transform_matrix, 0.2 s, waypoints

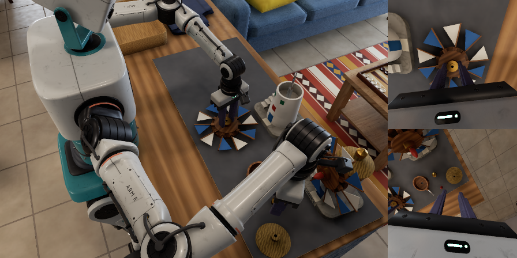R 379 -481 1071, 0 0 -100, -64 -76 0, 38. L 463 -69 872, 0 0 -100, -97 -22 0, 34. Base. Camera 78 -693 1770, 23 56 -79, 92 -38 -1
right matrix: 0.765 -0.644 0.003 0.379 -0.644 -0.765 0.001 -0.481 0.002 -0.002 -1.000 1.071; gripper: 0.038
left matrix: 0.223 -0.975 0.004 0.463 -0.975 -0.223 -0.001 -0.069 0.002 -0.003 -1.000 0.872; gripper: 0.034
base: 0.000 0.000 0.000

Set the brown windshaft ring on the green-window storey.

right matrix: 0.765 -0.645 0.002 0.380 -0.645 -0.765 0.001 -0.481 0.001 -0.002 -1.000 1.070
left matrix: -0.270 -0.963 0.003 0.463 -0.963 0.270 -0.003 -0.069 0.002 -0.003 -1.000 0.869; gripper: 0.000
